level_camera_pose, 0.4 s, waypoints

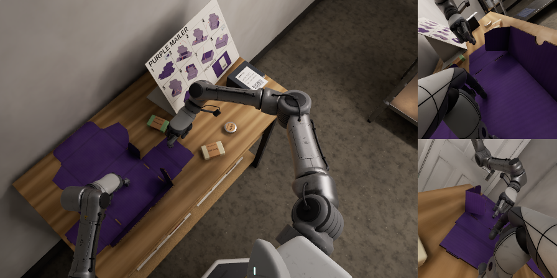R -97 1266 590, -22 95 -23, -63 -31 -71, 30, tips 14 18 122, 16 83 124, 7 47 80, -11 44 72. L -307 1286 387, 0 100 1, -60 1 -80, 52, tips 11 -2 133, 16 -95 135, 7 -47 79, -11 -43 70. Base. Camera 1303, 2 90 43, 100 -2 0
R476816397478595477437469429030t500500500i500500500m500500500r500500500 L423821347500600501440501420052t500500500i500500500m500500500r500500500 B500500500

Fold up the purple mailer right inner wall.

R475817397479595477437469429031i501500500 L423825346500600500440500420037t500496501i501500500
